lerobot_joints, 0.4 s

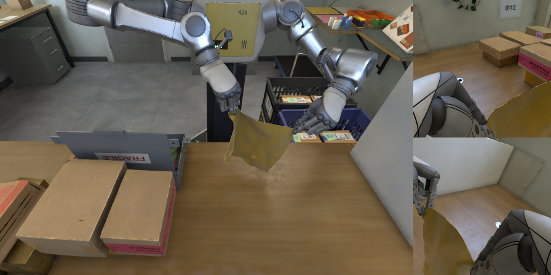R joints 94 58 -86 126 63 -51 80, 592 -15 311, -8 21 -97, 90 44 2, 0, tips 17 44 136, 18 55 136, 7 48 68, -11 46 60. L joints 32 44 -13 124 61 -81 53, 610 184 255, -10 -52 -85, -98 17 0, 0, tips 17 -43 136, 18 -57 136, 7 -49 67, -11 -47 60. Torso joints 696. Base. Camera 1099 -71 682, -72 -3 -69, -3 100 -1
{"right_j1.pos": 93.6, "right_j2.pos": 57.9, "right_j3.pos": -86.0, "right_j4.pos": 125.8, "right_j5.pos": 62.7, "right_j6.pos": -50.6, "right_j7.pos": 79.8, "right_grip.pos": 0, "right_thumb_x.pos": 17.3, "right_thumb_y.pos": 44.1, "right_thumb_z.pos": 136.0, "right_index_x.pos": 17.9, "right_index_y.pos": 55.4, "right_index_z.pos": 135.6, "right_middle_x.pos": 6.6, "right_middle_y.pos": 48.2, "right_middle_z.pos": 68.0, "right_ring_x.pos": -10.9, "right_ring_y.pos": 46.4, "right_ring_z.pos": 59.9, "left_j1.pos": 31.7, "left_j2.pos": 43.6, "left_j3.pos": -13.1, "left_j4.pos": 124.2, "left_j5.pos": 61.3, "left_j6.pos": -81.4, "left_j7.pos": 52.9, "left_grip.pos": 0, "left_thumb_x.pos": 17.2, "left_thumb_y.pos": -43.4, "left_thumb_z.pos": 135.8, "left_index_x.pos": 17.6, "left_index_y.pos": -57.3, "left_index_z.pos": 136.1, "left_middle_x.pos": 6.9, "left_middle_y.pos": -48.6, "left_middle_z.pos": 67.4, "left_ring_x.pos": -10.8, "left_ring_y.pos": -46.8, "left_ring_z.pos": 60.2, "t1.pos": 696.4, "forward.pos": 0.0, "left.pos": 0.0, "turn_left.pos": 0.0}

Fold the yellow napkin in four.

{"right_j1.pos": 89.9, "right_j2.pos": 56.5, "right_j3.pos": -85.4, "right_j4.pos": 128.9, "right_j5.pos": 52.7, "right_j6.pos": -58.2, "right_j7.pos": 98.5, "right_grip.pos": 0, "right_thumb_x.pos": 20.0, "right_thumb_y.pos": 70.5, "right_thumb_z.pos": 126.4, "right_index_x.pos": 21.8, "right_index_y.pos": 32.7, "right_index_z.pos": 126.0, "right_middle_x.pos": 6.6, "right_middle_y.pos": 48.2, "right_middle_z.pos": 67.9, "right_ring_x.pos": -10.9, "right_ring_y.pos": 46.4, "right_ring_z.pos": 59.8, "left_j1.pos": 35.2, "left_j2.pos": 46.4, "left_j3.pos": -15.4, "left_j4.pos": 126.2, "left_j5.pos": 59.7, "left_j6.pos": -86.1, "left_j7.pos": 53.9, "left_grip.pos": 0, "left_thumb_x.pos": 19.3, "left_thumb_y.pos": -62.8, "left_thumb_z.pos": 128.8, "left_index_x.pos": 20.6, "left_index_y.pos": -39.3, "left_index_z.pos": 129.2, "left_middle_x.pos": 6.9, "left_middle_y.pos": -48.6, "left_middle_z.pos": 67.3, "left_ring_x.pos": -10.8, "left_ring_y.pos": -46.9, "left_ring_z.pos": 60.2, "t1.pos": 696.9, "forward.pos": 0.0, "left.pos": 0.1, "turn_left.pos": 0.0}
